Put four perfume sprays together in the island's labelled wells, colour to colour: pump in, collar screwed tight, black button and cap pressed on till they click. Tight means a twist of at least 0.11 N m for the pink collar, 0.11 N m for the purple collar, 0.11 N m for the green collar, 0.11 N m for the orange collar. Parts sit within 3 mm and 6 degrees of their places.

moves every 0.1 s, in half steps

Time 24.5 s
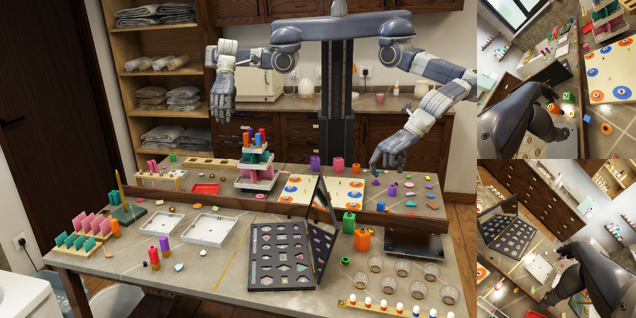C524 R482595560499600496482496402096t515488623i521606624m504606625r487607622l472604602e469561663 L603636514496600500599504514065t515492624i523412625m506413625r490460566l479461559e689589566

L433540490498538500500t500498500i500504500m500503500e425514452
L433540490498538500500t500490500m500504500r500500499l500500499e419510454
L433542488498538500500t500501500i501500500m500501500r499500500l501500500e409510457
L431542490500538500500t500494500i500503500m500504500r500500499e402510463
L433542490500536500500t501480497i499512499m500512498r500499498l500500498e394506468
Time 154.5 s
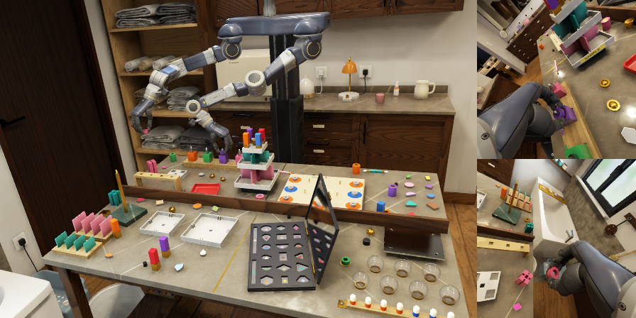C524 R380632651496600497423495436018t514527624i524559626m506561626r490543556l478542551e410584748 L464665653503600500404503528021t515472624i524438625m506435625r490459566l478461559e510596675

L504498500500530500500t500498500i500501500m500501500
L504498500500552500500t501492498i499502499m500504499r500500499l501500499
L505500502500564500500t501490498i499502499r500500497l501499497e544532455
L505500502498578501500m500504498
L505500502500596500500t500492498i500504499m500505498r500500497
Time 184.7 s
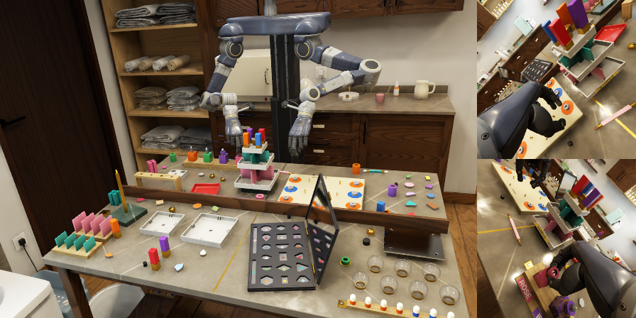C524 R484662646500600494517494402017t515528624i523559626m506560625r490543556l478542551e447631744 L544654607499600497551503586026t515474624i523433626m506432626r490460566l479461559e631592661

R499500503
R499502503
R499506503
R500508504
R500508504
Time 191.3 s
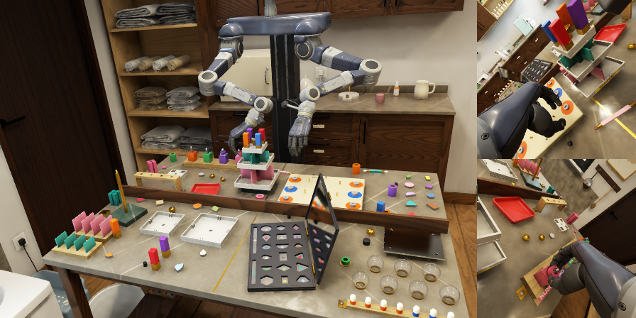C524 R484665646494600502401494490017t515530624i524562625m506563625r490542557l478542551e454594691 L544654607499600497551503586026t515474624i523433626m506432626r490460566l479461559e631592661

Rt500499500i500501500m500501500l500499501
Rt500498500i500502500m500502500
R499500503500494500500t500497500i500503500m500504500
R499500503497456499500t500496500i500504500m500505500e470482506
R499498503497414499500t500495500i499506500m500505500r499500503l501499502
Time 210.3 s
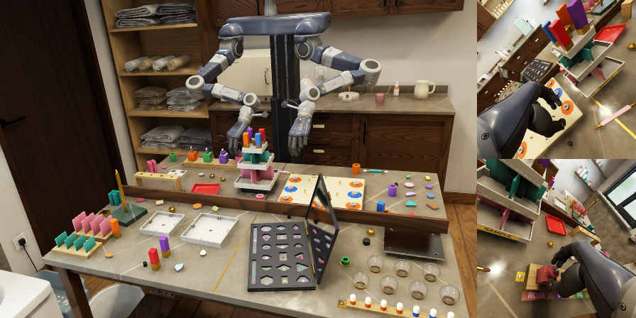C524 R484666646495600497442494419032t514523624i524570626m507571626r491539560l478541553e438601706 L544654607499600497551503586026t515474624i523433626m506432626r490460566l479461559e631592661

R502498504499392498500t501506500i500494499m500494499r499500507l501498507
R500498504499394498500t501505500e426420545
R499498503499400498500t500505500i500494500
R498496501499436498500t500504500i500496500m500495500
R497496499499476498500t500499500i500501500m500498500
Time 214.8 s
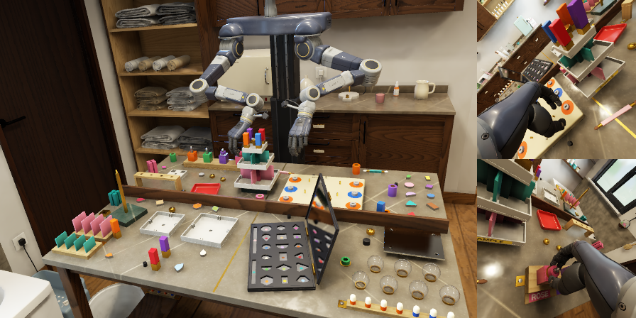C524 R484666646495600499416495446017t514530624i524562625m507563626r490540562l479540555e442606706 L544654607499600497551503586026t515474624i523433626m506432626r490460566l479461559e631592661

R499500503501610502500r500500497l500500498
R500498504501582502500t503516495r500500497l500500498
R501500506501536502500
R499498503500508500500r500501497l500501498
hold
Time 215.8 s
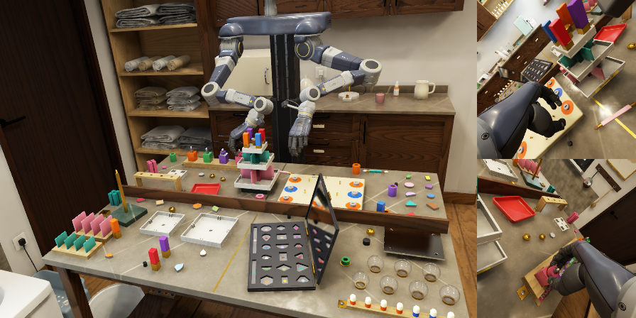C524 R484666646494600502401494490019t515529624i525563625m506564626r490541557l478541552e457610699 L544654607499600497551503586026t515474624i523433626m506432626r490460566l479461559e631592661

Rt500498500i500503500m501504500
R499498503498472501500t500497500i500504500m500504500e474492505
R499498503498428501500t500494500i499506500m500506500r500500502l500500502
R497498503499400498500r500500504e412478538
R498498505499392498500t501498500r500499504l501499505
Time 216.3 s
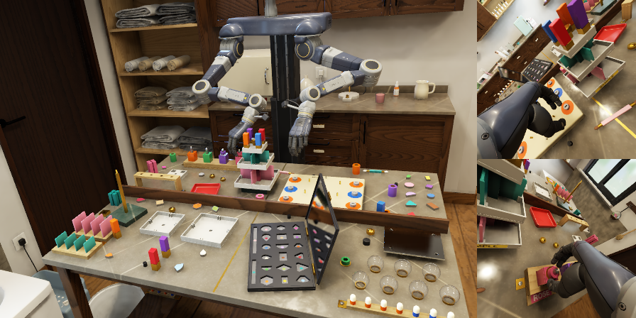C524 R484666646494600498421494439032t514523624i524570625m507571626r490540561l478540554e445607704 L544654607499600497551503586026t515474624i523433626m506432626r490460566l479461559e631592661

R500500504500390500500r500498503e404450550
R502500504500392500500i500499500m499498499r500500505l501499504
R500500504500394500500t500505500i500495500m499493499l500500503e418426548
R500498504499394498500e433408533
R499496503499420498500i500495500m500495500
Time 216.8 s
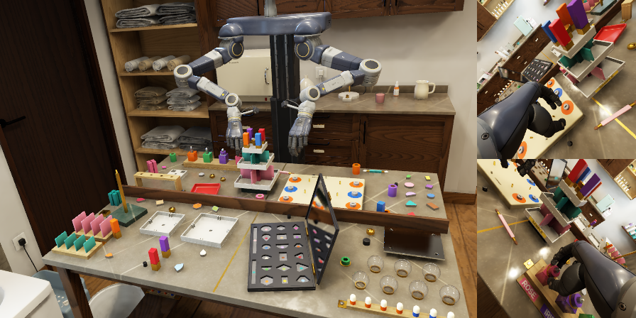C524 R484666646498600494508494401023t515527624i524566625m506565625r490540566l479539560e423589716 L544654607499600497551503586026t515474624i523433626m506432626r490460566l479461559e631592661

R498496501499462498500t500503500i500495500m500495500
Rt500503500i500495500m500495500
Rt500503500i500494500m500498500
R500500500499524498500t500505499i499498499m500498499r500500499l500500499
R500500500500566500500t501512497i499496498m500496498r500500497l500500497e528570495
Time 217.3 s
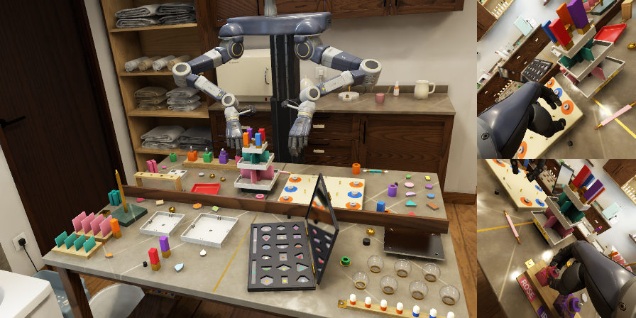C524 R484666646499600494511494401019t514528624i524562626m506562626r490540566l479539560e421586717 L544654607499600497551503586026t515474624i523433626m506432626r490460566l479461559e631592661

R501500502500596500500t502516495i498494497m500494497l501500497e555584472
R503498501500608500500t503516495i498493497m500492496r500500497
R502498499500610500500r500500497l501501498e591570448
R500500500501610502500t502514496i499492498l501500498
R499500503501612502500r500500497l500500498e602540448
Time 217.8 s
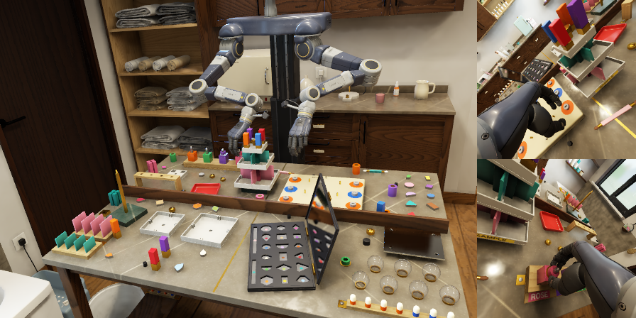C524 R484666646495600499419495442017t514530624i524562625m506563625r491540561l479540555e441606707 L544654607499600497551503586026t515474624i523433626m506432626r490460566l479461559e631592661

R500500504501612502500r500500497l500500498
R500498504501590502500
R500498504501546502500t503514496r499501497l500501498
hold
hold
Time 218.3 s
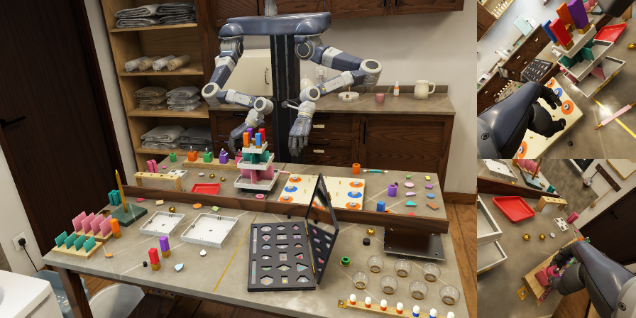C524 R484666646494600502401494491017t515530624i524562625m506563625r490541558l479541553e457611700 L544654607499600497551503586026t515474624i523433626m506432626r490460566l479461559e631592661

Rr500501499l500501498
hold
hold
Rr500502499
hold
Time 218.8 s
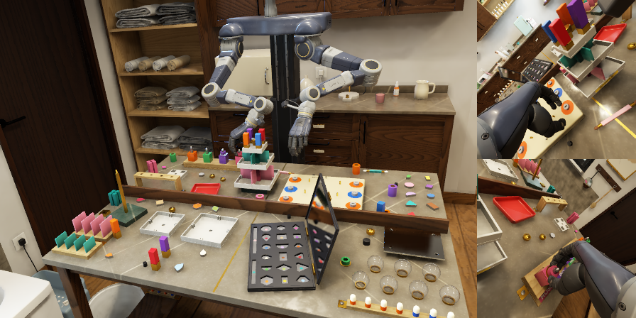C524 R484666646494600502401494490017t515530624i524562625m506562625r490542556l478542551e457610700 L544654607499600497551503586026t515474624i523433626m506432626r490460566l479461559e631592661

Rt502513496i498493498m499494498
Rt501506499i499497499m500497499r500499500
Rt500499500i500501500m500501500
Rt500498500i500502500m500502500
Rt500497500i500503500m500503500
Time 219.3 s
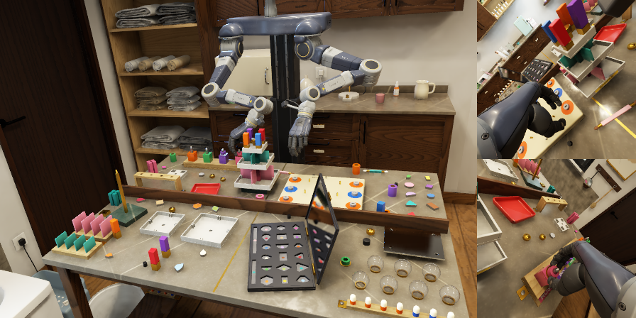C524 R484666646494600502401494490021t515528624i524564626m506564625r490542556l478542551e457610700 L544654607499600497551503586026t515474624i523433626m506432626r490460566l479461559e631592661

R499500503500468500500t500497500i500504500m500504500e473492507
R499500503500424500500t500495500i500506500m500505500r500499503l500500502
R500498504499398498500t500497500m500505500r500499504l500499503e411478540
R501498506499392498500r500499508l501498506e400464547
R498498505499390498500l500499504e402450550
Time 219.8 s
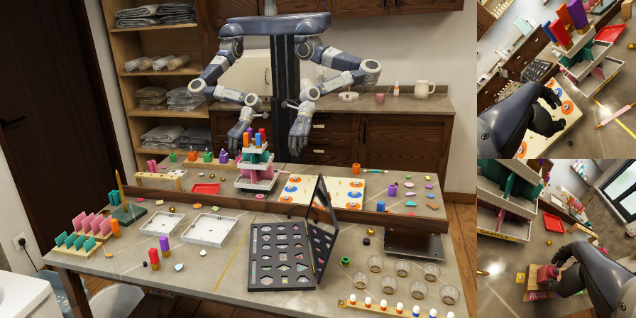C524 R484666646495600497437495423031t515524624i524570626m506570625r490540562l479540555e440606707 L544654607499600497551503586026t515474624i523433626m506432626r490460566l479461559e631592661

R500498504500392500500t500502500i500497500m500499500r500500506l501499506e407438553
R500498504499394498500t500505500i500494500m500496500e420426547
R499500503499396498500e433410533
R498498501497422499500t500504500i500494499m500496500
R498496501499464498500t500503500i500494499m500496500
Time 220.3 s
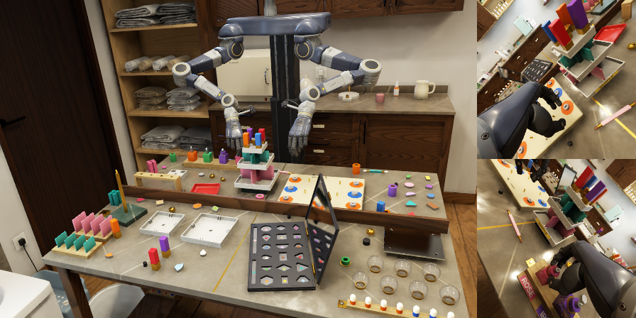C524 R484666647498600494514494401022t515528624i524565626m506566625r490541566l479539560e421586717 L544654607499600497551503586026t515474624i523433626m506432626r490460566l479461559e631592661

Rt500503500i500494500m500496500
R500498500499502498500t500499500i499501500m500496500
R502498499499530498500m500495500
R500500500500570500500t500506499i499497499m500499499r500500499l500500499e535574491
R501500502500598500500t501514497i499493498m500497498r500500497l500500497
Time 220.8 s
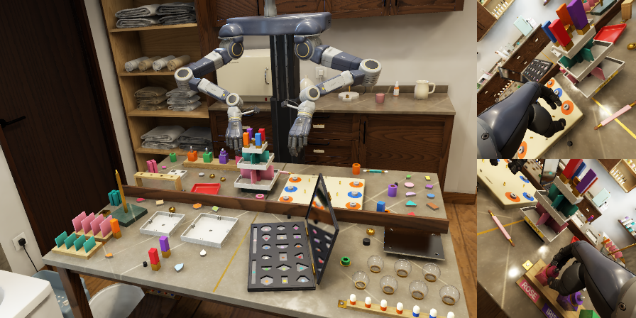C524 R484666646498600495494495400020t515527624i523563625m506562625r490541566l479539560e423593717 L544654607499600497551503586026t515474624i523433626m506432626r490460566l479461559e631592661

R502498499499608503500t502520494i499490497m500495497e581580455
R502498499501610502500t503517495i499490497m500493497r500500497
R500498500501610502500i498489497m499492497r500500497l501500498e600550444
R499500503501612502500t505516495l501501498
R499500503499612503500r500500497l501501498e601524451
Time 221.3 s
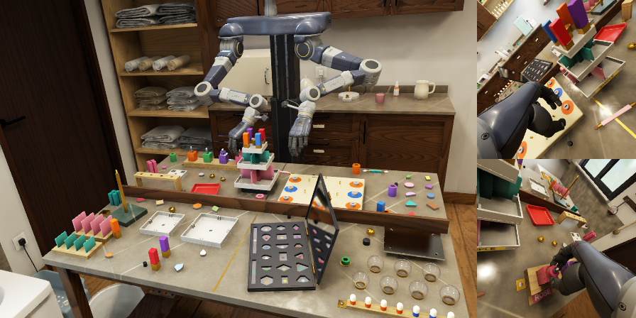C524 R484666646495600499412495453017t511530624i524562625m506562625r491540562l479540556e448610705 L544654607499600497551503586026t515474624i523433626m506432626r490460566l479461559e631592661

R500500504501586502500t509517495r500500497l500500498
R500498504501542502500
Rt506514496i499491497m500495498r499500497l500500498
Rt504512497i499492497m500497498l500501498
Rr500501498
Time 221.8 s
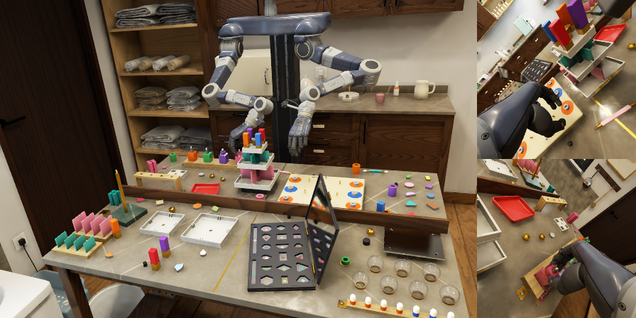C524 R484666646494600502401494490017t515530624i524563626m506560624r490540558l479541552e457611700 L544654607499600497551503586026t515474624i523433626m506432626r490460566l479461559e631592661

Rt503512497i498491497m500498499l500501498
Rt501506499i499495499m500499500l500500499
Rt499500500i500500501m500500501r500499501l500499501
Rt500498500i500501500m500501500l500499501
Rt500497500i500503500m500503500
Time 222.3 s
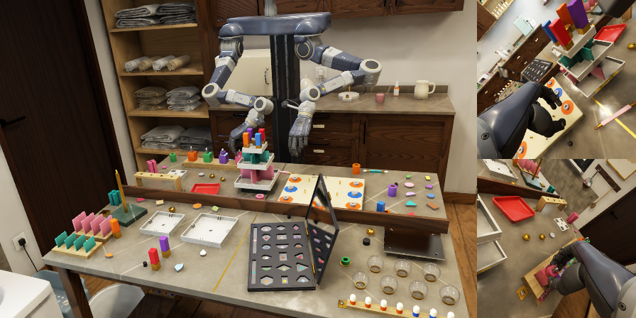C524 R484666646494600502401494490019t515529624i524564626m506561625r491540558l478540552e457611700 L544654607499600497551503586026t515474624i523433626m506432626r490460566l479461559e631592661

R499500503499476498500t501496499i500504499m500504499
R499500503499432498500t501495500i500507499m500507500r500500502l501500502e441492525
R499498503498402501500t500497500i500505500r500500503l501498503
R498498505498392501500m501505501r500499504l500499505e404468545
R501500506499392498500t499505500i499495500m501497501r500500506l500499506
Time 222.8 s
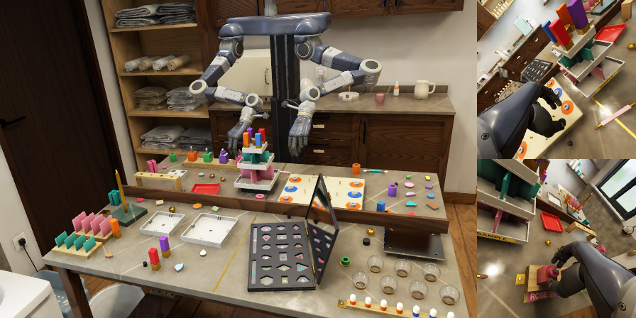C524 R484666646494600497426494432031t515524624i524571626m506569625r491540561l479539555e441607708 L544654607499600497551503586026t515474624i523433626m506432626r490460566l479461559e631592661

R500498504502392499500i499493500m501497501e405442553
R500498504500416500500t500505500m500495500
R499498503499458498500t500504500i500494500m500495500
Rt500504500i500493500m500495500
Rt500499500i500499499m500495500
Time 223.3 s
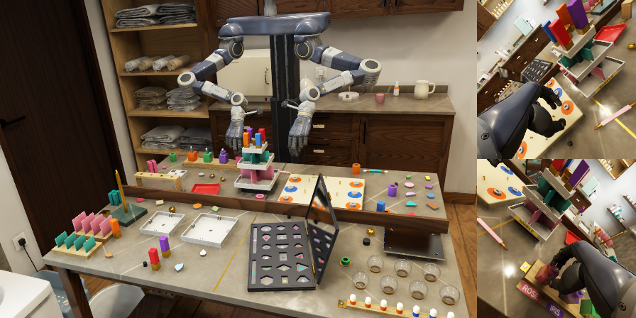C524 R484666646497600495477494403020t515528625i524563626m507563626r491540566l479539560e427598717 L544654607499600497551503586026t515474624i523433626m506432626r490460566l479461559e631592661

R501500502500526500500t501504499i500497499m500498499e520514485
R500500500500570500500t501512497i499495498m499496498r499501498l500501498
R500500500500600500500t502519494i499492497m499494496r500500497l501500497e587558450
R501500502500610500500i499492497m499492496
R501498502501612502500t503517495i499491498m500490496r500500497l501501497e601536446
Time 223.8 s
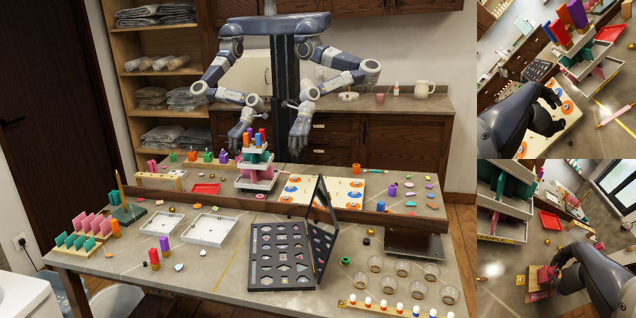C524 R484666646495600498424495436018t513530624i524562625m506564626r490540563l479539557e442608708 L544654607499600497551503586026t515474624i523433626m506432626r490460566l479461559e631592661

R499500503501612502500r500500497l501500497
R500500504501586502500i498491498
R499500507501540502500t507517495m499488495r500500497l500500498
R498498505500510500500t508514496i498492497m499491496l500500498
Rt509516496r500501497
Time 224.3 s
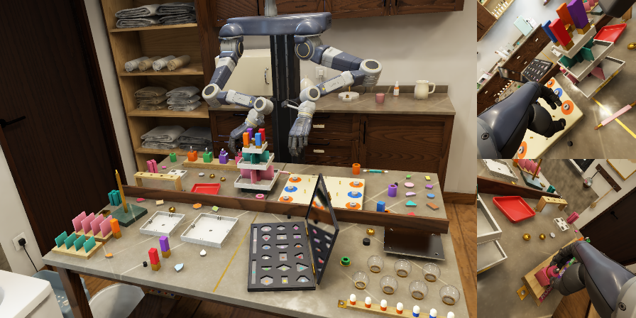C524 R484666646494600502401494490017t511530624i524561626m506563626r491540559l479539553e458612701 L544654607499600497551503586026t515474624i523433626m506432626r490460566l479461559e631592661

Rt509517495i498491497m499491496l500501498
Rm500491496
Rt504509498i499496499m500496498
Rt499500500i500499500m500501501r500499501l500499501
Rt499498500i500501500m500503501l500499501
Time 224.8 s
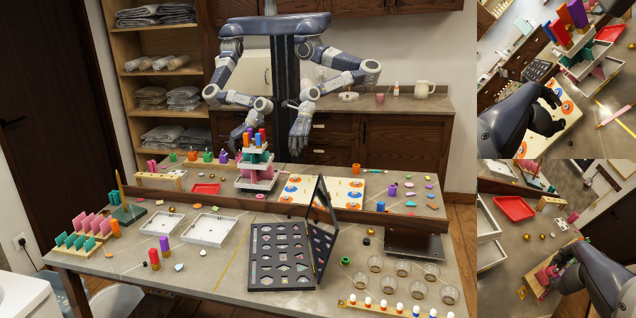C524 R484666646494600502401494490018t511529624i525562626m506562625r491540558l479540552e458612701 L544654607499600497551503586026t515474624i523433626m506432626r490460566l479461559e631592661

Rt500497500i500503500m500504501
R498500501500476500500t501497500i500504500m500505500e480492504
R498500501498432501500t502494500i499508500m500507500r500500502l501500502
R499498503498402501500t502496500l500500503e414482539
R501498506499392498500t503496500i499504499r499501504l500499503
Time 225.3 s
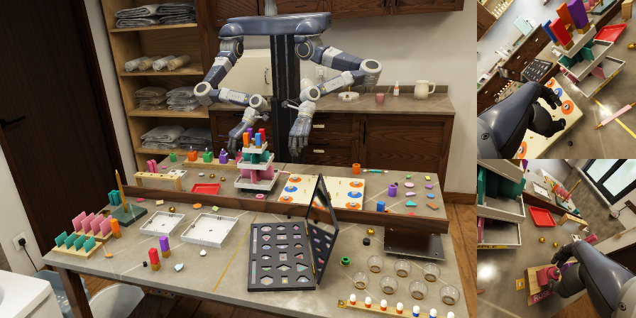C524 R484666646494600498420494440032t513523624i524570626m506570626r491540560l479539555e447610706 L544654607499600497551503586026t515474624i523433626m506432626r490460566l479461559e631592661

R498500505499392498500r499500504l500500502e400456551
R500500504500392500500t502500500r500499503l500500502
R500498504500416500500t501505500i500496500m500494499r500500504l501500504e430446541
R502498504499458498500
R501498502m500494499
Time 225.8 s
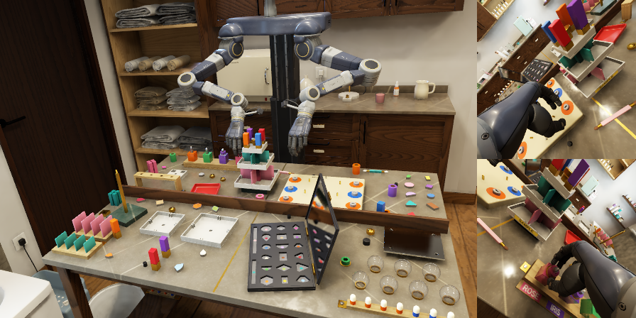C524 R484666646497600495477494403027t515526624i524568625m506567625r490540565l479539559e427598717 L544654607499600497551503586026t515474624i523433626m506432626r490460566l479461559e631592661

Rt500503500i500496500m500495500
R500498500500502500500t500503500i500496500m500496500
Rt500503500i500496500m500496500
R499500503500526500500t500499500i500496500m501500500
R501500502500568500500i500495500e556546468
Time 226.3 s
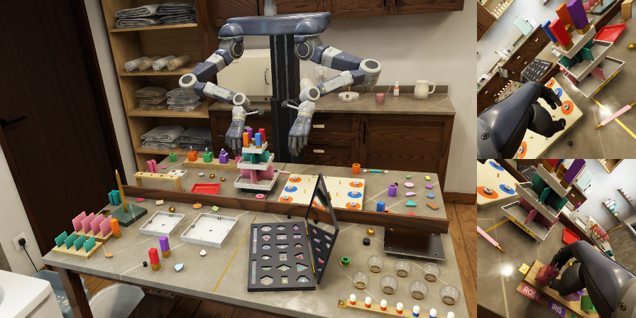C524 R484666646496600495463494407021t515527624i524562625m506563626r490540566l479539560e428600716 L544654607499600497551503586026t515474624i523433626m506432626r490460566l479461559e631592661

R502500504500574500500t500505499i499499500m500497499l500500499
R502500504500540500500t501513497i499496498m499493497r500500498l500500498
R499500503501512502500t502520494i498494497m499490496r500500497l500500497
Rt503520494i499492497m499489495l501500497
Rm500488495r500500497
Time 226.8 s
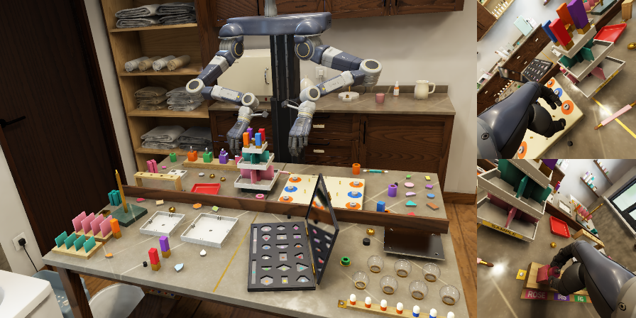C524 R484666646495600497440494420017t515530624i523560624m506564626r490540563l479539557e437606711 L544654607499600497551503586026t515474624i523433626m506432626r490460566l479461559e631592661

Rt502518495m500487495r500500497l501501497
R499498503500502500500t501511497i499496499m500490496
R501498502500526500500r500500497l500500498
R500498500500556500500t501512497r500500497l500500498e551520472
R501500502500548500500l500500498
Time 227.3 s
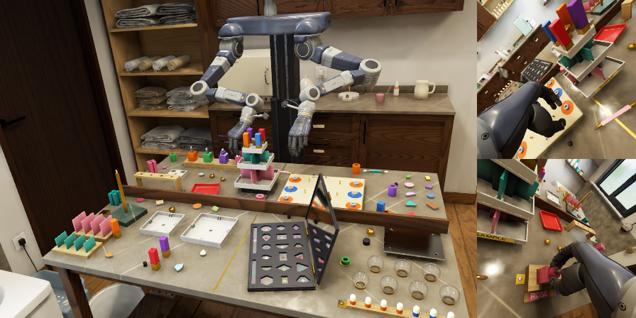C524 R484666646495600498425495434017t512529624i524560625m507564626r490540559l479539554e442609708 L544654607499600497551503586026t515474624i523433626m506432626r490460566l479461559e631592661

R500500504498520501500t506515496m499489495r500501498l500501498
Rt508517495i499496499m499488495
Rt509520494i499495498m499487494l500501499
Rt508517495m499489495r500501499
Rt503507498i500498499m500495498
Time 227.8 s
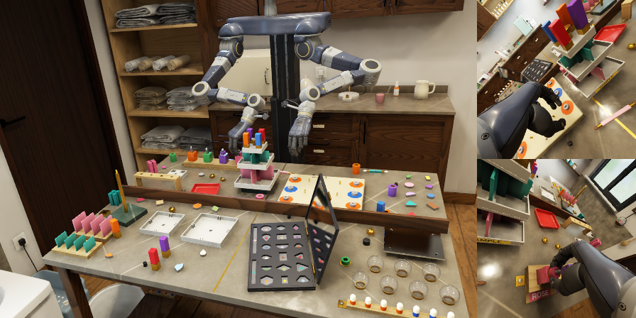C524 R484666646494600498420494441017t511529624i524560624m507563626r491541557l479541551e444610707 L544654607499600497551503586026t515474624i523433626m506432626r490460566l479461559e631592661

Rt500499500i500501500m500501500r500499500
Rt500498500i500502500m500502500r500499501l500499501
R499500503t500497500i500504500m500503500
Rt500496500i500504500m500504500
Rt502494500i500508501m500506500r500500503l500500502
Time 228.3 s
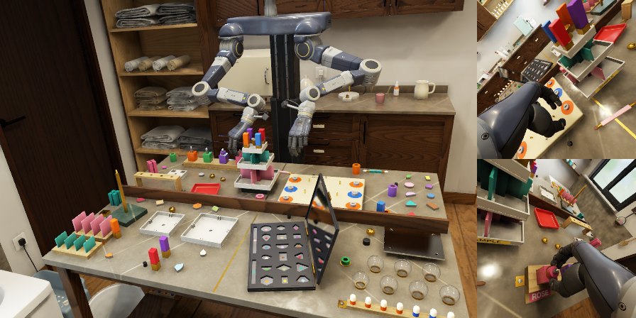C524 R484666646494600498419494441026t510525624i524564624m507568626r491540558l478540552e444610707 L544654607499600497551503586026t515474624i523433626m506432626r490460566l479461559e631592661

Rt503496501i500507501r500500504
Rt503498501i500506501r500499504l501499505
R499492503t503500500r499501504l500499503 L504500498
R499470503r499501504l500500502 L520502485
R498446501l500500502 L539506470e514472503
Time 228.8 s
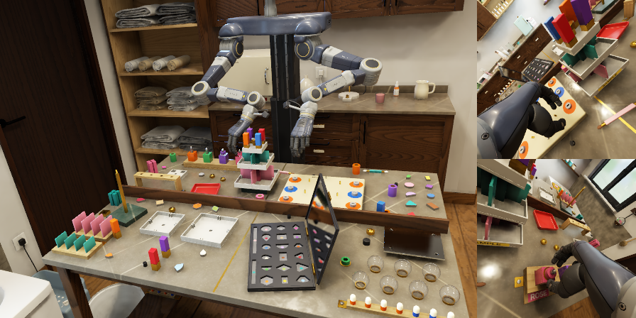C524 R484662646494600498419494441034t515522624i524571625m507572626r490540564l478539557e444609707 L547654605499600497551503586026t515474624i523433626m506432626r490460566l479461559e632591661

R494422501500496500500r500500502e483468486 L559510455
R484410498500492500500e474460489 L572512443
R467412494500484500500l501500502e458456503 L575514437
R450418491500476500500e445456519 L576514439
R434426487500470500500l500500501e435454536 L578514443
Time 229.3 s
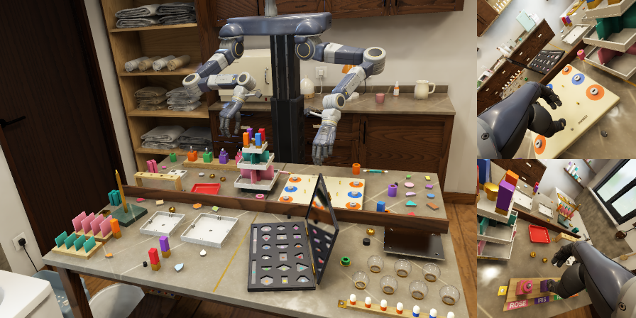C524 R476639644494600497429494430034t515522624i524571625m507572626r490540566l479539560e435599707 L567659588499600497551503586026t515474624i523433626m506432626r490460566l479461559e635580661

R426430484500466500500 L582512448
R423432483500464500500 L585512455498498501500
R423432483500464500500 L586514463
R424432485500464500500 L590514471
R424432485499462498500e459462557 L591514479
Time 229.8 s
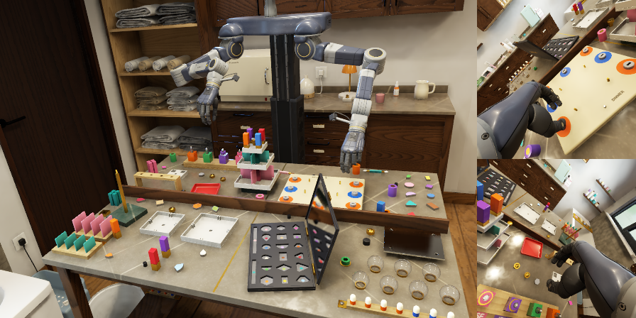C524 R455621638496600496456495410034t515522624i524571625m507572626r490540566l478539560e419588722 L591663577498600497550503587026t515474624i523433626m506432626r490460566l479461559e637581664

R425432482499462498500e467460549 L593514489
R426436484498466501500e475464539 L594514497
R438446487498472501500e485476526 L598516502
R455460491500478500500 L601516507
R477478497500488500500 L602514509
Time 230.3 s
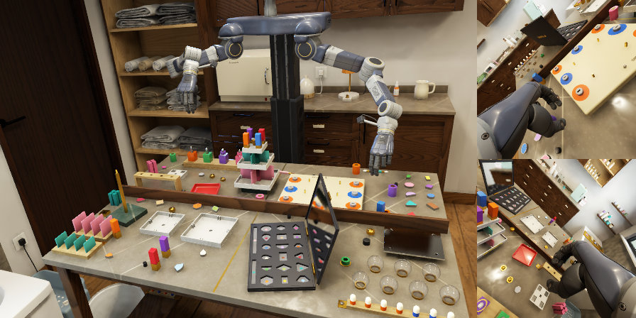C524 R439607634497600495482495402034t515522624i524571625m507572626r490540566l478539560e413579731 L618667576498600497550503587026t515474624i523433626m506432626r490460566l479461559e637592672

L600516510498500501500
L591520509
L576526509
L544536505e482514477
L512542503e482514477
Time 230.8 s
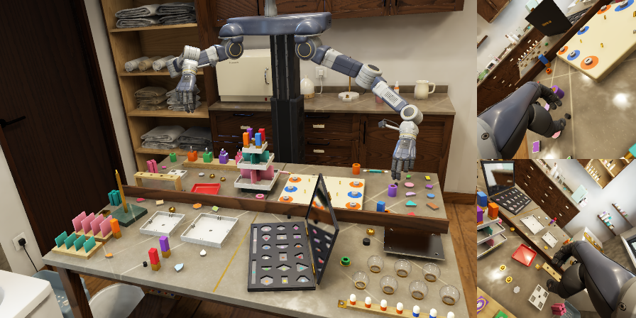C524 R439607634497600495482494402034t515522624i524571625m507572626r490540566l478539560e413579731 L637676578497600497550505587026t515474624i523433626m506432626r490460566l479461559e634598670

L501526502
hold
hold
hold
hold
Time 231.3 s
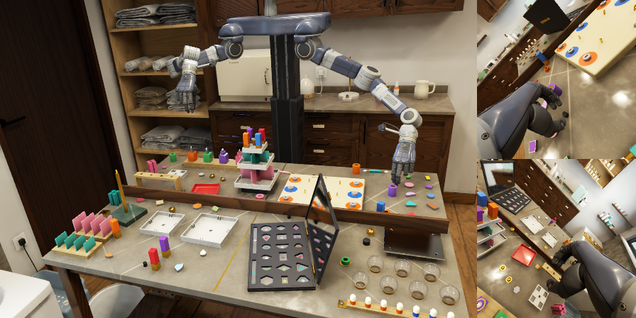C524 R439607634497600495482494402034t515522624i524571625m507572626r490540566l478539560e413579731 L637678578498600496550504587026t515474624i523433626m506432626r490460566l479461559e632599669

L499508507
L498516510t500496500i500506500m500505500
L499520507t500495500i500507500m500506500
L500518504i500507500m500506500
L497510503t500496500i500507499m500506499
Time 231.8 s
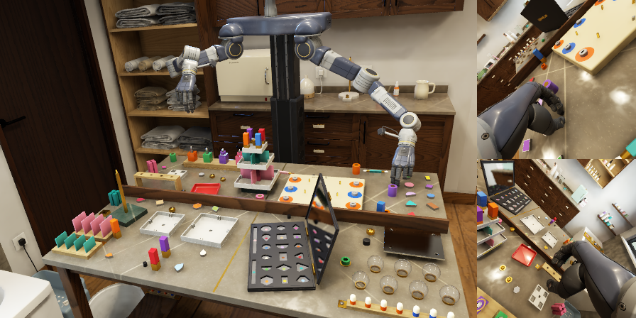C524 R439607634497600495482494402034t515522624i524571625m507572626r490540566l478539560e413579731 L637682579498600496550504587016t515470624i523439626m506438626r490460566l479461559e630602668

L499502503t500496500i500507499m500506499
Lt500496500i500506500m500505500
Lt500496500i500505500m500504500
Lt499500500i500505500m500505500
Lt500497499i500502499m500501499
